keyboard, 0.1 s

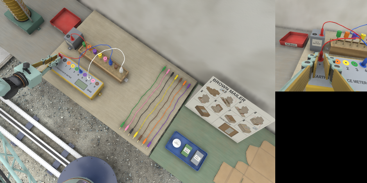R -406 1186 520, 51 47 72, 81 0 -58, 18. Camera 1282, 9 96 26, 100 -9 0

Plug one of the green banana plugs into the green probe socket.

> a6 r9 s13 e1 z6
